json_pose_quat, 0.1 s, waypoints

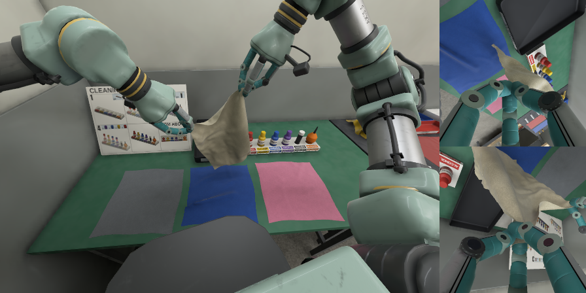R 470 -211 345, 24 36 -90, 13 91 40, 0, tips 0 -3 146, 10 -4 148, 3 8 146. L 456 -35 263, 19 -50 -85, 96 -8 26, 0, tips 0 4 148, 6 -4 148, -4 -7 147. Base. Head -17 43. Camera 105 -25 506, 70 -22 -68, -30 -96 0
{"right": {"position": [0.470, -0.211, 0.345], "rotation": [0.105, 0.088, 0.971, 0.196], "gripper": 0.000, "thumb": [0.000, -0.003, 0.146], "index": [0.010, -0.004, 0.148], "middle": [0.003, 0.008, 0.146]}, "left": {"position": [0.456, -0.035, 0.263], "rotation": [0.261, 0.730, 0.625, -0.093], "gripper": 0.000, "thumb": [0.000, 0.004, 0.148], "index": [0.006, -0.004, 0.148], "middle": [-0.004, -0.007, 0.147]}, "base": [0.000, 0.000, 0.000], "head": [-0.300, 0.750]}

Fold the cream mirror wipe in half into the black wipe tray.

{"right": {"position": [0.477, -0.216, 0.339], "rotation": [0.121, 0.038, 0.976, 0.178], "gripper": 0.046, "thumb": [0.000, 0.023, 0.127], "index": [-0.029, -0.017, 0.116], "middle": [0.030, -0.018, 0.116]}, "left": {"position": [0.455, -0.033, 0.274], "rotation": [0.243, 0.739, 0.622, -0.089], "gripper": 0.043, "thumb": [0.000, -0.026, 0.126], "index": [-0.028, 0.016, 0.116], "middle": [0.025, 0.014, 0.118]}, "base": [0.000, 0.001, 0.000], "head": [-0.302, 0.750]}
